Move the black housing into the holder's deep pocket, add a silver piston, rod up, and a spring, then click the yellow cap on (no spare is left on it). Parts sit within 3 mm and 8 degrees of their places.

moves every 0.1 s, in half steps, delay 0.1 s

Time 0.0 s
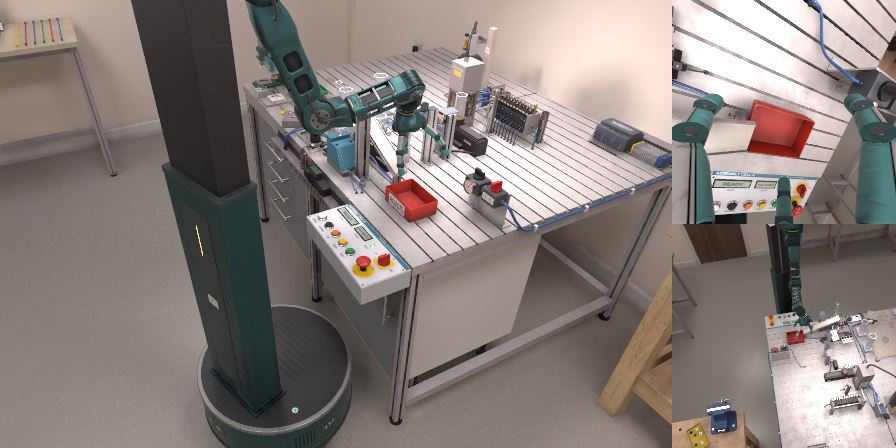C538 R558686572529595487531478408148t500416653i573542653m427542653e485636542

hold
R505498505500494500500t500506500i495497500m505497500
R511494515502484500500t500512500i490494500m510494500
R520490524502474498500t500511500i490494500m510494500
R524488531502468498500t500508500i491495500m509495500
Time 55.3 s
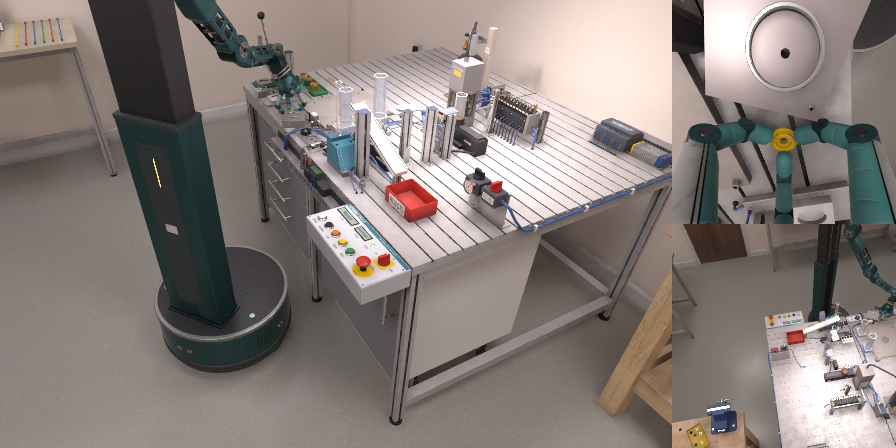C538 R450721726500600500404500529026t500477636i518511637m482510637e410639674

hold
hold
hold
hold
R502498500
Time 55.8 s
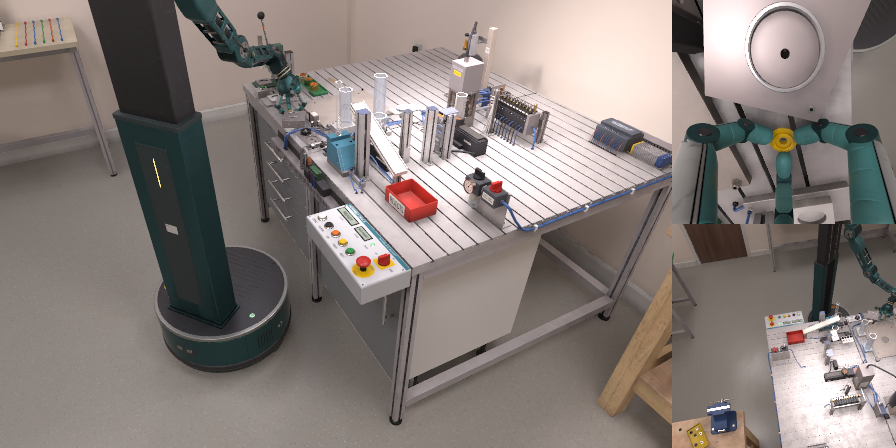C538 R450721726500600500404500529026t500478636i518510636m482510636e410639674

R502496500
R500492500
R498486500
R498480502500502500500
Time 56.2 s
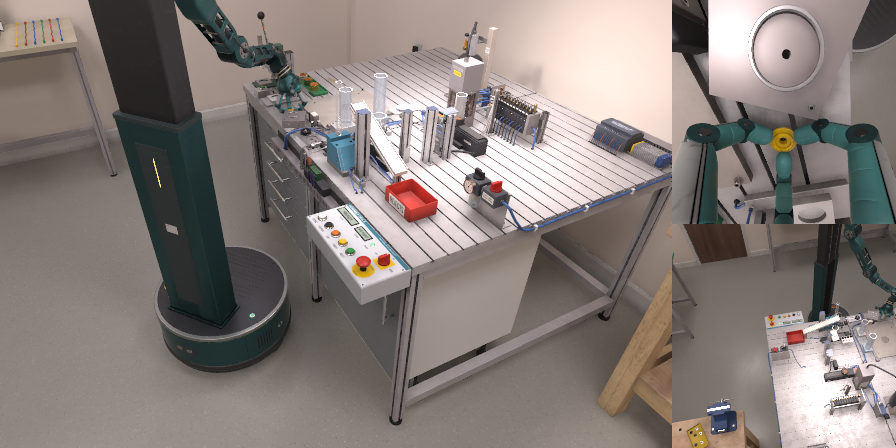C538 R450720726499600500404500529026t500478636i518510636m482510636e410639674

R495470503498506498500
R489458504496510497500
R483444505495516497500
R474430505491524496500
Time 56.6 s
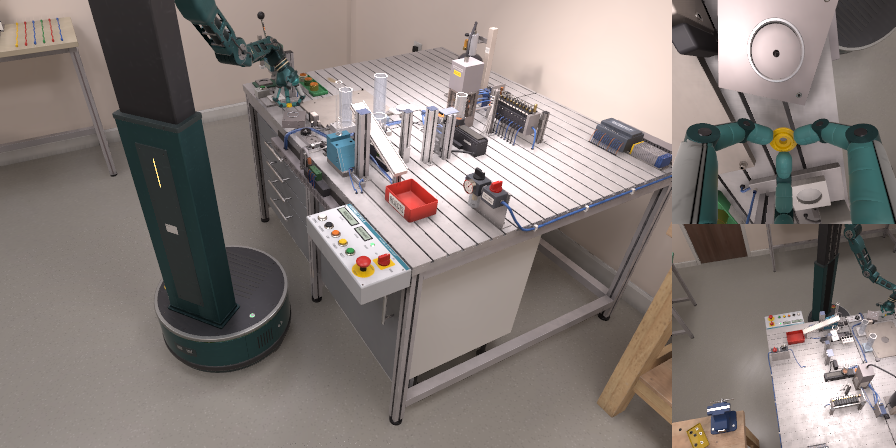C538 R449713726501600498406501534026t500478636i518510636m482510636e409640673

R480432488491524496500
R501450455494516499500
R519474426
R532494413500496502500
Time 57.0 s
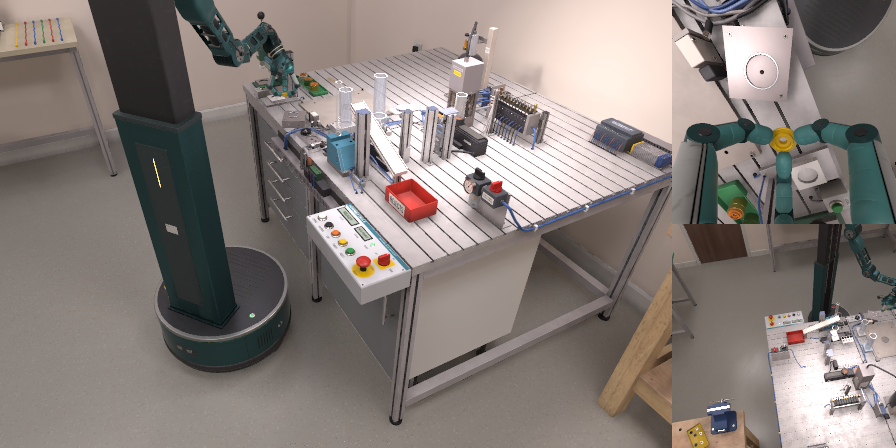C538 R447700721503600494412505547026t500478636i518510636m482510636e407641672

R538508412502488502500
R540516414504486503500
R541516417504486503500
R541516417504486501500
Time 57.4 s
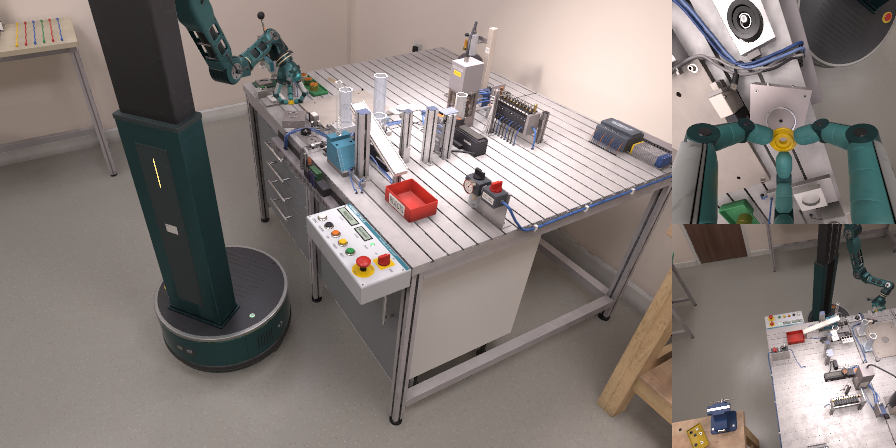C538 R455702702501600496408502540026t500478636i518510636m482510636e406650656

R541516417504486501500
R539514416504488501500
R538510422504492501500
R534506431502494500500
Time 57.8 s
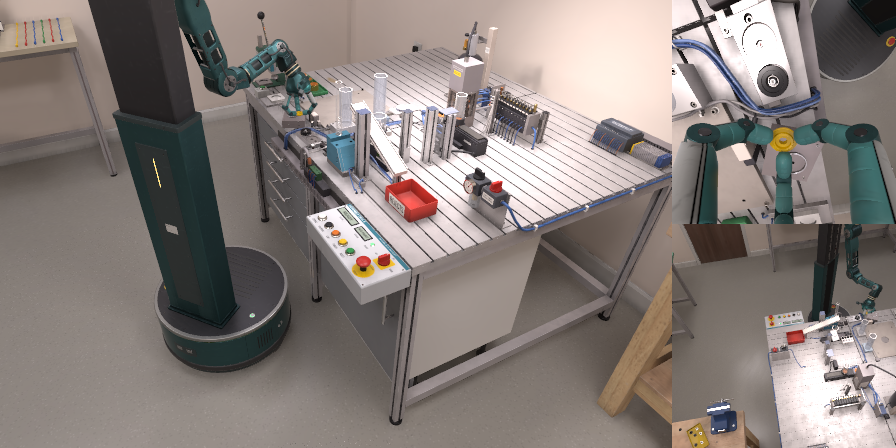C538 R463705685500600499405500531026t500478636i518510636m482510636e404654642

R527504446
R517502465
R510500480
hold
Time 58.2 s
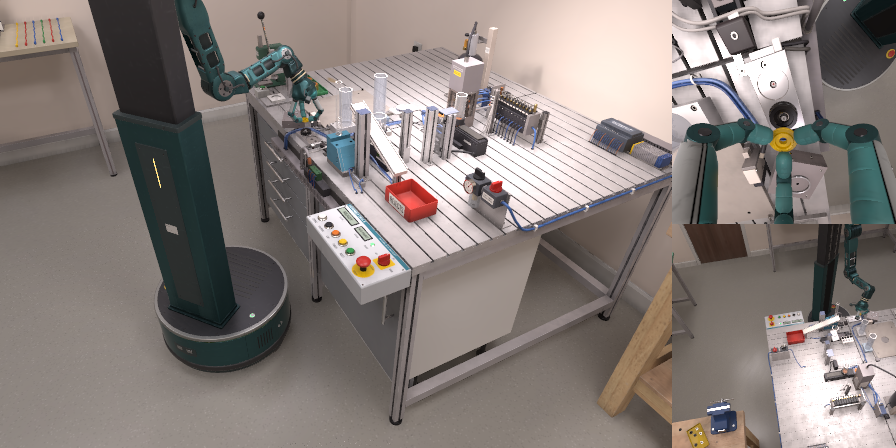C538 R469706675500600500404500529026t500478636i518510636m482510636e403655637

hold
Ri496498498m503498500
hold
R498504498
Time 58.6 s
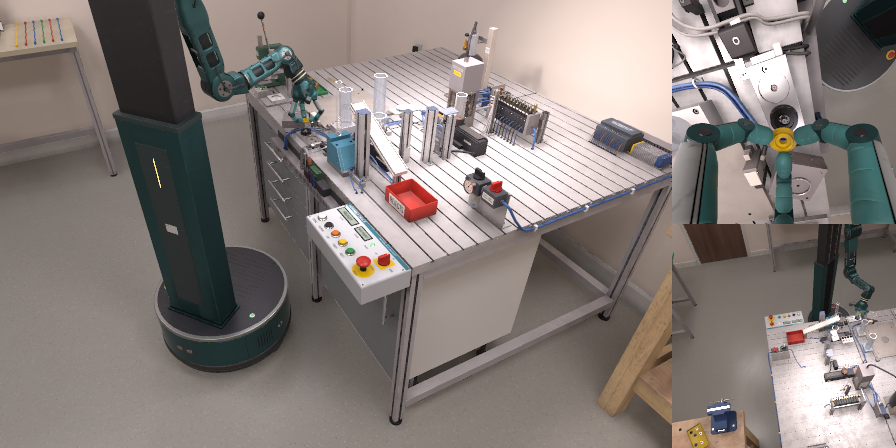C538 R469706674500600500404500529026t500478636i518510636m482510636e402655636

R499512494
R499520494
R499524496
R500522500
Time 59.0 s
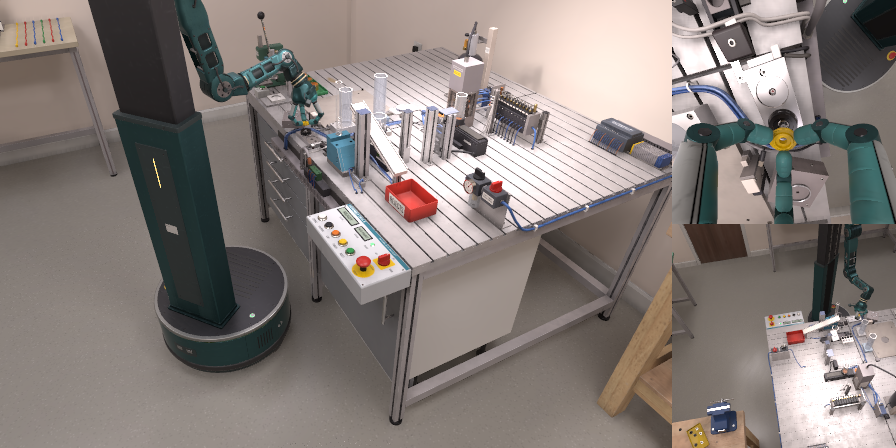C538 R468709673500600500404500529026t500478636i518510636m482510637e402655636

R500520500
R500516500
R500514500
R500510500
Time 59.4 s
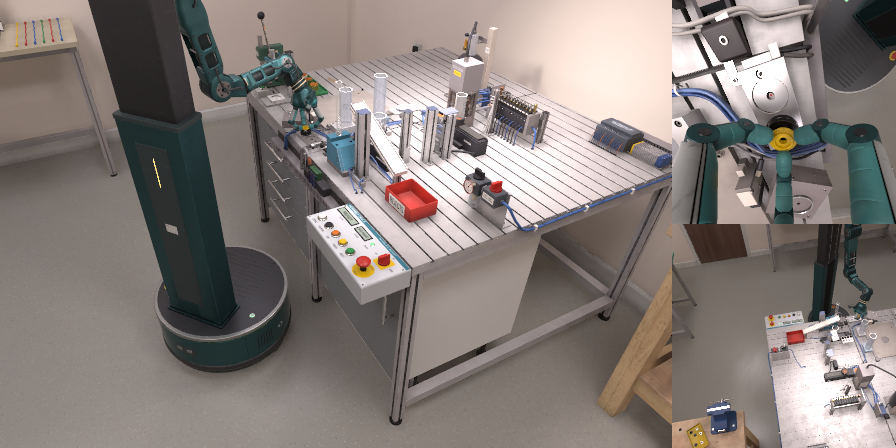C538 R468713673500600500404500529026t500478636i518510636m482510637e402656635

R500506500m503498497
R500506500
hold
R500502500
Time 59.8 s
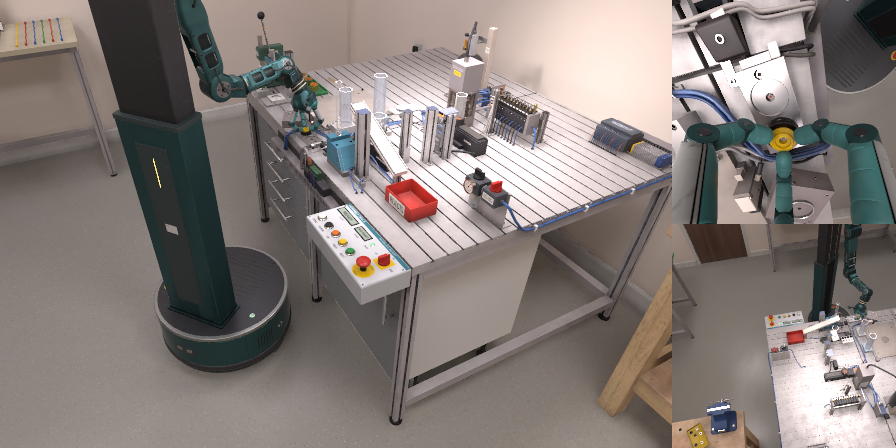C538 R468715673500600500404500529026t500478636i518510636m482510636e402656635

hold
hold
R500502500t500506496i492496495m507496495
Rt500511493i485492490m514492490
R500506502t500516490i480489485m519489485
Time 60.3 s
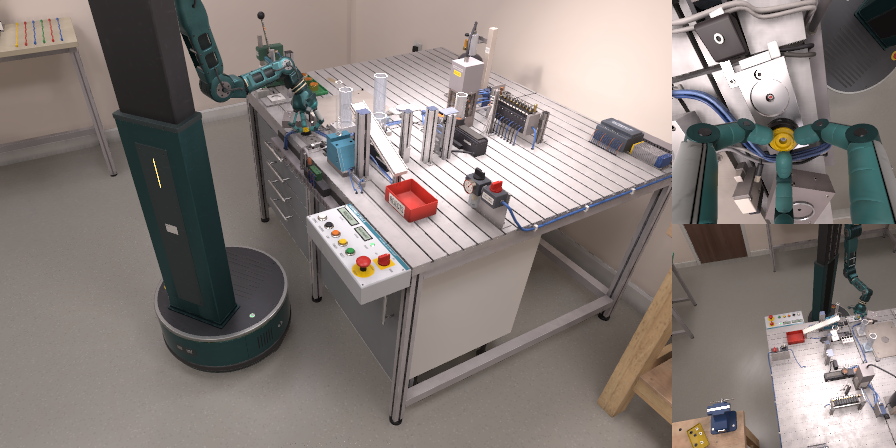C538 R469715673500600500404500529026t500478636i518510636m482510636e402656635

R500510502t500516489i479488483m520488483
R500514500t500517488i478487482m521488482
R498518500t500518488i477487481m522487482
R498522500
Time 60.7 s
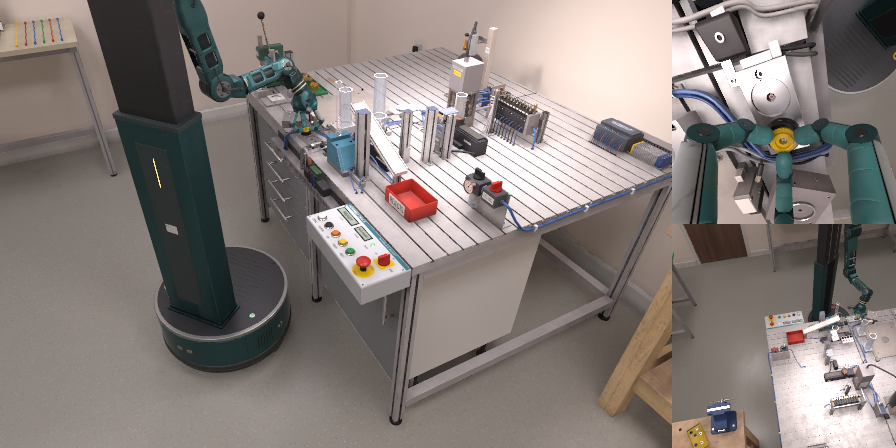C538 R469715673501600500404501529026t500478636i518511636m482510636e402655636

R498524500
R498522500
R498520500
R498512500
